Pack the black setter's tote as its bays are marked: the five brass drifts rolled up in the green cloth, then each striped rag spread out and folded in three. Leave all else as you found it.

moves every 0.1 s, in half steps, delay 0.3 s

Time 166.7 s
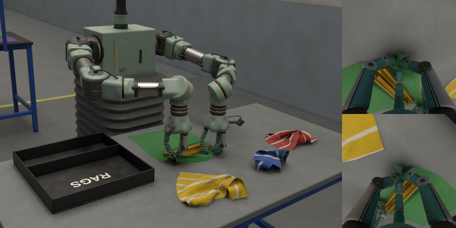C520 R510657571501600498441502581002t500497647i508508647m489506643e439597575 L546663594500600499559500419018t500508646i514492646m477488647e556600664

Lt500496500i496502500
Lt500495500i499502500
Lt500491495i489507494m513506495
Lt500482488i478514484m525513487
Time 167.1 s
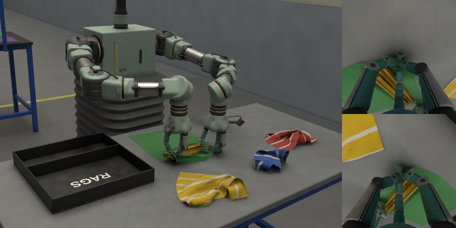C520 R510657571501600498441502581002t500497647i508508647m489506643e439597575 L546663594500600499559500419013t500505647i511493646m477488647e556600664

Lt500475481i469520474m532518479
Lm523513484
Lt500477483i470521476
Lm521513485
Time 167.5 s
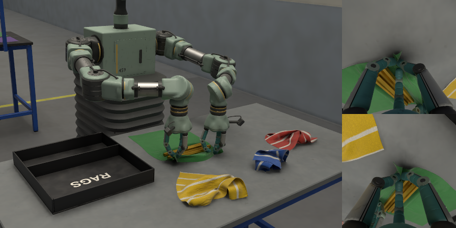C520 R510657571501600498441502581002t500497647i508508647m489506643e439597575 L546663594500600499559499419004t500502646i510491646m487493643e556600664

hold
hold
hold
L498506503
